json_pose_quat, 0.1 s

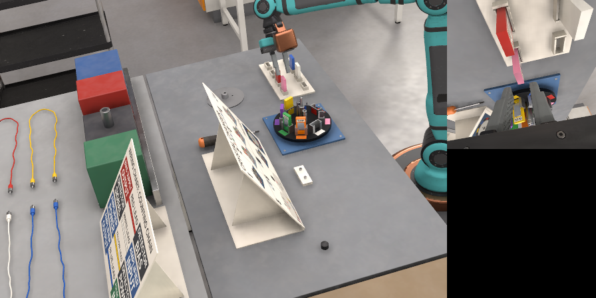R 612 -89 957, -15 52 -84, -96 -28 0, 25. Camera 632 1679 2041, 10 -78 -62, -99 -3 -12
{"arm": {"position": [0.612, -0.089, 0.957], "rotation": [0.171, -0.767, 0.575, 0.227], "gripper": 0.025}}

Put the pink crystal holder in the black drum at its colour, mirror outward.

{"arm": {"position": [0.612, -0.089, 0.942]}}
